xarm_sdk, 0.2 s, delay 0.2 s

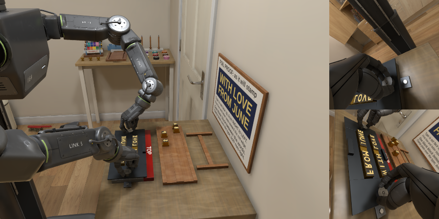R 399 -187 32, 0 2 -100, 71 70 2, 17, tips 8 23 104, 19 50 104, 6 55 105, -9 36 47, -18 35 43. L 404 50 34, -3 -1 -100, 92 38 -4, 18, tips 14 -23 104, 20 -53 105, 5 -54 105, -8 -35 47, -18 -34 43. Base. Camera 462 -766 555, 9 88 -47, 99 -10 0
right.set_servo_cartesian([398.8, -187.0, 32.3, 179.1, -0.8, 134.4])
right.set_gripper_position(175)
right.move_thumb(8.1, 23.3, 104.0)
right.move_index(19.0, 49.8, 104.4)
right.move_middle(6.0, 55.1, 105.1)
right.move_ring(-8.8, 35.5, 47.4)
right.move_little(-18.3, 34.7, 43.0)
left.set_servo_cartesian([404.4, 49.6, 34.0, -178.0, 0.0, 112.3])
left.set_gripper_position(189)
left.move_thumb(13.9, -23.2, 104.1)
left.move_index(20.2, -53.4, 104.8)
left.move_middle(5.1, -54.0, 105.2)
left.move_ring(-8.4, -34.7, 47.4)
left.move_little(-18.3, -34.5, 42.9)
base.move(0.0, 0.0, 0.0)

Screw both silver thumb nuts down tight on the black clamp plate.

right.set_servo_cartesian([403.0, -191.3, 33.7, 178.0, 0.1, 91.7])
right.set_gripper_position(21)
right.move_thumb(15.8, 48.7, 95.0)
right.move_index(18.0, 42.4, 101.1)
right.move_middle(4.7, 43.1, 99.8)
right.move_ring(-9.0, 35.7, 47.2)
right.move_little(-17.9, 34.7, 42.9)
left.set_servo_cartesian([405.9, 48.6, 35.3, -178.0, -0.2, 65.7])
left.set_gripper_position(32)
left.move_thumb(13.9, -48.2, 94.4)
left.move_index(18.8, -43.1, 101.1)
left.move_middle(4.7, -42.4, 100.2)
left.move_ring(-9.0, -35.2, 46.9)
left.move_little(-18.1, -34.9, 43.0)
base.move(-0.1, 0.2, 0.0)
